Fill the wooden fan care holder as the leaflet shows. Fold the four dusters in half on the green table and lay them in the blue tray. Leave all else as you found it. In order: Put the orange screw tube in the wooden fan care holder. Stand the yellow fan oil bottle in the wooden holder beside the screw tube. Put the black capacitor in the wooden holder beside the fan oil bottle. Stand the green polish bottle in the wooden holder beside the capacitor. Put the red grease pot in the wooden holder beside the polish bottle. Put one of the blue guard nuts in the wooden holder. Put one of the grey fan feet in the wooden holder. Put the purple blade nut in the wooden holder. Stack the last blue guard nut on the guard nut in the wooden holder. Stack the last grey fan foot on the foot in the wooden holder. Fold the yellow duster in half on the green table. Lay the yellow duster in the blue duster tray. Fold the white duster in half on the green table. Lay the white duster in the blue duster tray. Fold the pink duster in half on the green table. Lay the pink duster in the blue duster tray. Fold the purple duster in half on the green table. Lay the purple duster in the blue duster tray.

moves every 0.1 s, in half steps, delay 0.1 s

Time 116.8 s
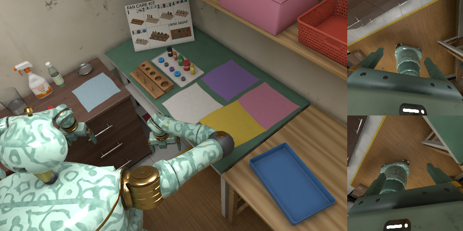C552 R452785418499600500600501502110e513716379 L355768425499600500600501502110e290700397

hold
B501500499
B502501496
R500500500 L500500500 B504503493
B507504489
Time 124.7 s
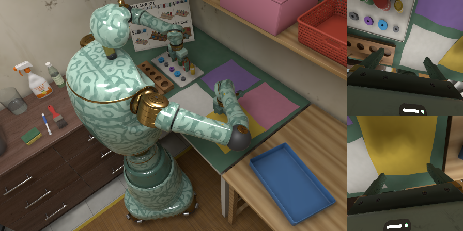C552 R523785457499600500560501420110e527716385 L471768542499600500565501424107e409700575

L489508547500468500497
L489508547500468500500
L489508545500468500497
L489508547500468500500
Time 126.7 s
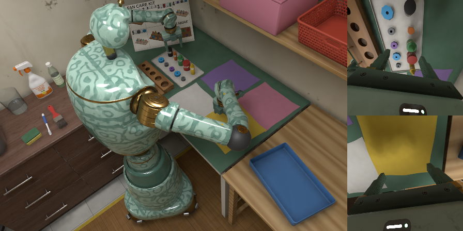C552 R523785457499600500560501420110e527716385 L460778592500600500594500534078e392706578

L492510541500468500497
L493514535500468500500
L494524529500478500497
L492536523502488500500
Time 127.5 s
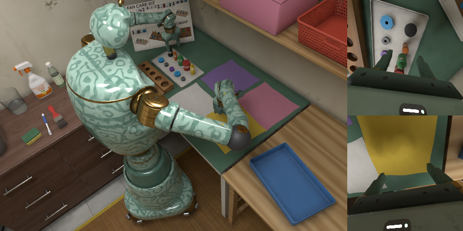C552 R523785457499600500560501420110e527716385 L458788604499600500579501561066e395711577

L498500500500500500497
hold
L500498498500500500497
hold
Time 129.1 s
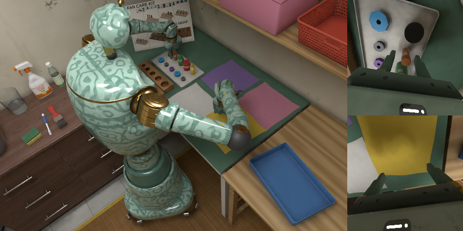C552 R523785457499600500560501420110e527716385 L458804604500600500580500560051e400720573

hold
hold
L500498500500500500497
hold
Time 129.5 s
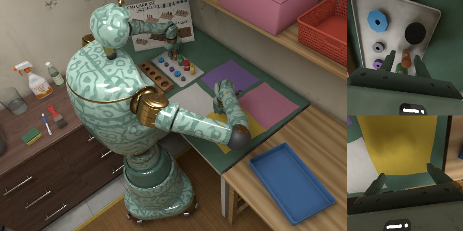C552 R523785457499600500560501420110e527716385 L458805604500600500580500560051e400720573

L500498500500500500497
hold
L500500500500500500497
hold
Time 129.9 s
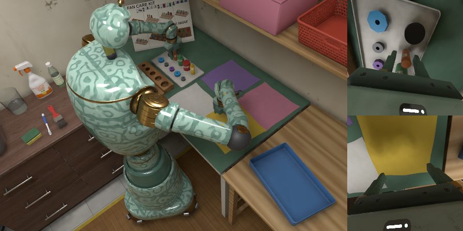C552 R523785457499600500560501420110e527716385 L458805604500600500580500560042e400720573

L500498498500500500497
hold
L498498500500500500497
hold
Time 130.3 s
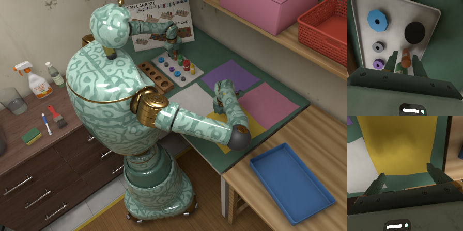C552 R523785457499600500560501420110e527716385 L458805604500600500580500560036e400720573

L498500500500500498497
L500500500
L500500500500500500497
hold
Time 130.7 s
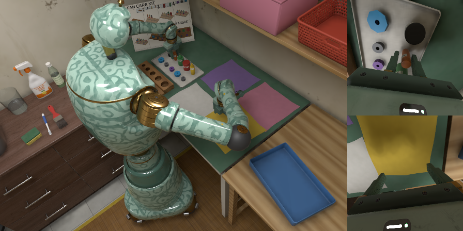C552 R523785457499600500560501420110e527716385 L458805604500600500580499560030e400720573

L500498500500500500497
hold
L498498500500500500497
hold
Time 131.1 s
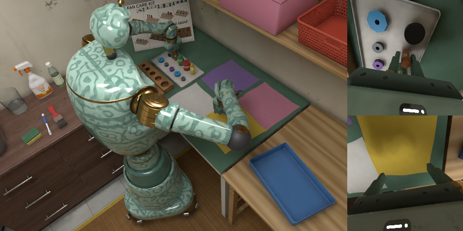C552 R523785457499600500560501420110e527716385 L458805604500600500580500560024e400720573

L500500498500500500497
hold
L500500500500500500497
hold
L500500500500500500497
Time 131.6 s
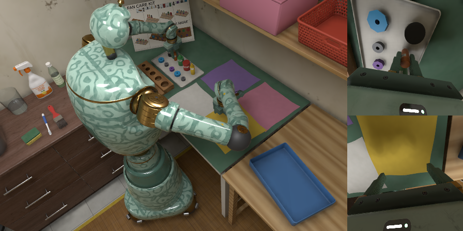C552 R523785457499600500560501420110e527716385 L458805604500600500580500560021e400720573

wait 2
L500480500
L498460500
L496442499
L492436497500498500497
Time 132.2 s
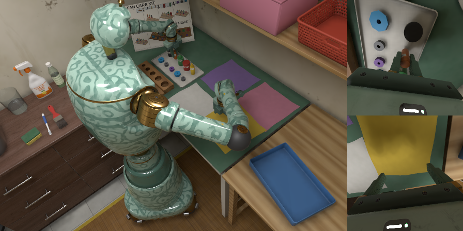C552 R523785457499600500560501420110e527716385 L458801604500600500580500560021e399718574

L477444492
L461460490
L444478485
L430492481
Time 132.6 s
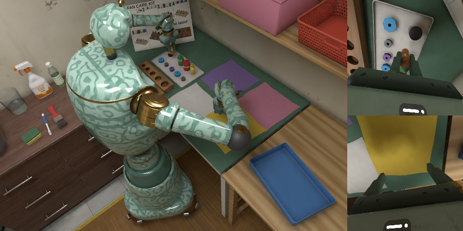C552 R523785457499600500560501420110e527716385 L452789602500600501579499561021e386711578

L424498478
L424498478
L422500478
L422500478
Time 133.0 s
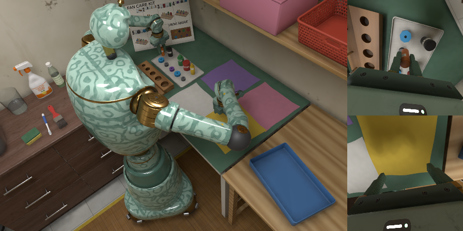C552 R523785457499600500560501420110e527716385 L438788599500600501579500561021e374708578

L422500478
L424500480
L426500481
L428500479
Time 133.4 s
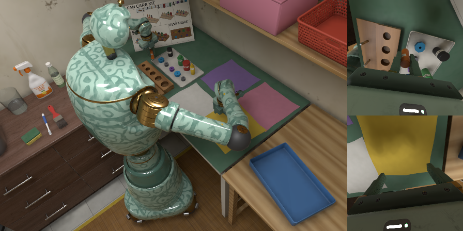C552 R523785457499600500560501420110e527716385 L419788594500600500579500561021e355703574

L436506482
L451512487
L471522492
L488526496
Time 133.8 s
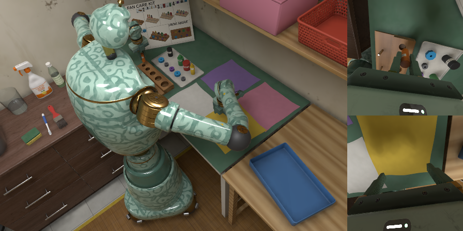C552 R523785457499600500560501420110e527716385 L408790590500600500579500561021e348700571

L498518500
hold
hold
hold
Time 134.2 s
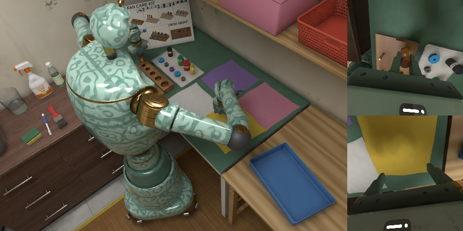C552 R523785457499600500560501420110e527716385 L407794590500600500579500561021e348701571

hold
L503506496
L503512494
L503512496
L500508498
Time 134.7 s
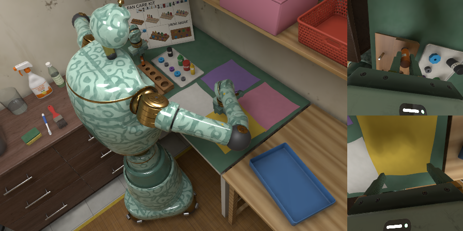C552 R523785457499600500560501420110e527716385 L407795590500600500579500561021e349702571

hold
hold
L500500500
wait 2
L498502500
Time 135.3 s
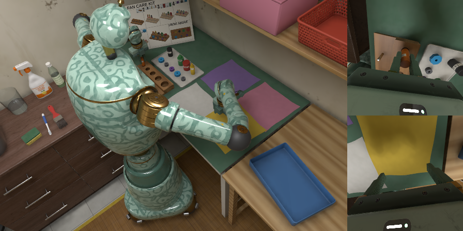C552 R523785457499600500560501420110e527716385 L407796589500600500579500561021e349702572

L498504500
L500508500
L500512500
L500516500
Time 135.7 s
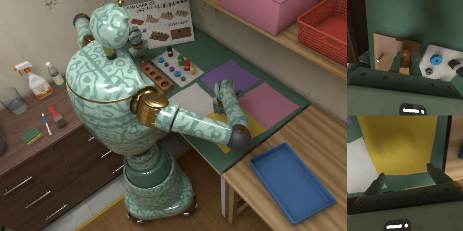C552 R523785457499600500560501420110e527716385 L407798590500600500579500561021e350703572

L500518500
L498516500
L498512500
L500506498
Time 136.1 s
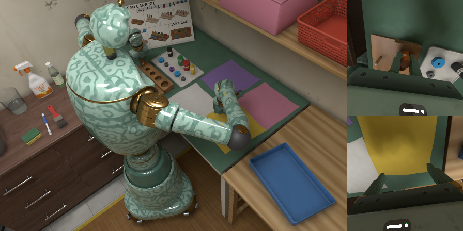C552 R523785457499600500560501420110e527716385 L407802590500600500579500561021e351705572

hold
hold
hold
L500500500500500500528
hold
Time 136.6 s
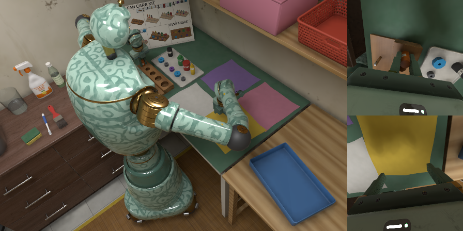C552 R523785457499600500560501420110e527716385 L407802589500600500579500561021e351705572

hold
hold
hold
hold
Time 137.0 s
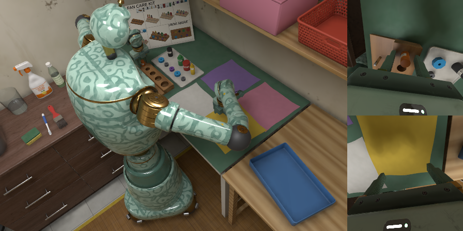C552 R523785457499600500560501420110e527716385 L407802589500600500579500561049e351705572

L500478500
L500456500
L500434500
L502424498
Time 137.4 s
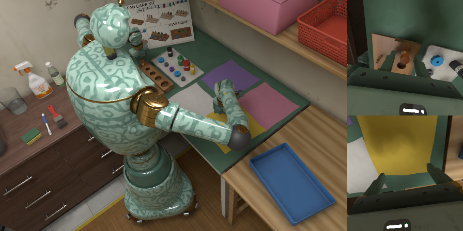C552 R523785457499600500560501420110e527716385 L407796589500600500579500561049e348701571

L519434495
L542456488
L565478482
L578492479500500500503
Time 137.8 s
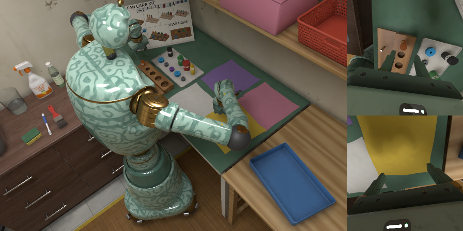C552 R523785457500600500560501420110e527716385 L411784588500600500579500561049e348700571

L582500478
L584500476
L584498476
L584498476
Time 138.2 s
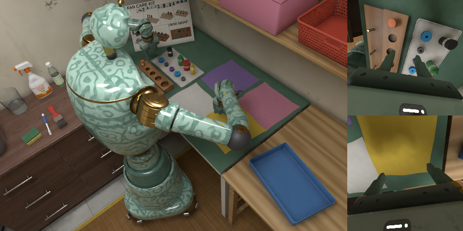C552 R523785457500600500560501420110e527716385 L429784584500600500579500561052e361706576

L584498476
L584500476500502498503
L584500476
L582498476
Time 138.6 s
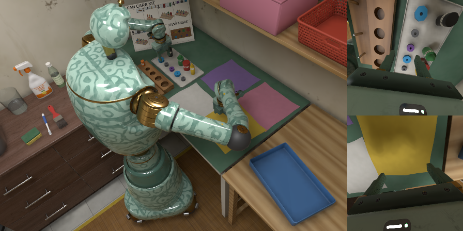C552 R523785457500600500560501420110e527716385 L447783579500600500580500560055e378710578

L582498476
L582500478
L582500478
L582500476500500500503
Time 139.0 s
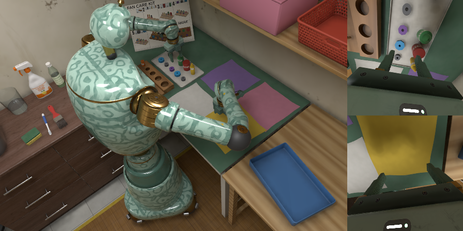C552 R523785457500600500560501420110e527716385 L465783574500600500580500560055e395713576

L578502477
L570512480500500498500
L545538486
L519564493
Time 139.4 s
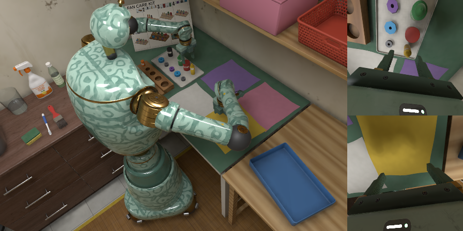C552 R523785457500600500560501420110e527716385 L484786569500600500580500560058e414717569

L504574499
L500568500
L498554500
L498538500
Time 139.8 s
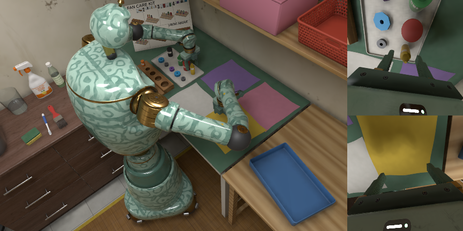C552 R523785457500600500560501420110e527716385 L485799568500600500580500560058e416723566

L498520502
L498506500
hold
hold
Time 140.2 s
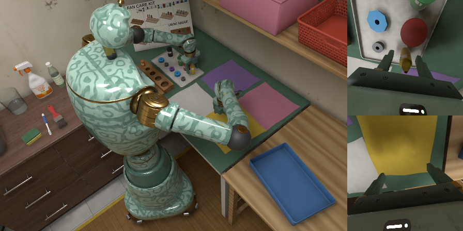C552 R523785457499600500560501420110e527716385 L485804568501600500580499560058e417725564

hold
hold
L502498502
L503498505500500500497
hold
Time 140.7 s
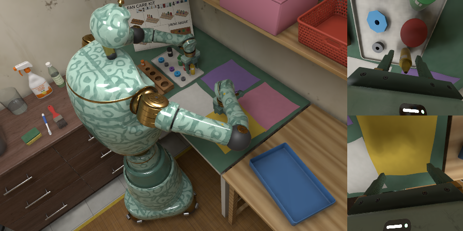C552 R523785457499600500560501420110e527716385 L485804569501600500580499560058e417725564

L500500500500500500497
hold
L498498500500500500497
hold
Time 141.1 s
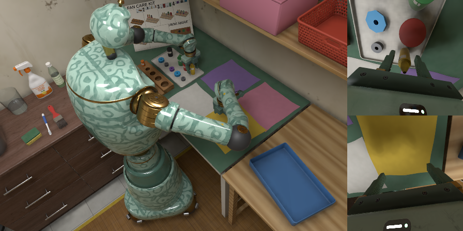C552 R523785457499600500560501420110e527716385 L485805569500600500580500560050e418725564

L500498500500500500497
L500500500
L500500500500500500497
hold
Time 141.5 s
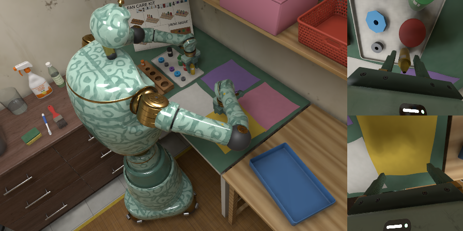C552 R523785457499600500560501420110e527716385 L485804569500600500580500560044e418725564

L498498498500500500497
hold
L500500500500500500497
hold
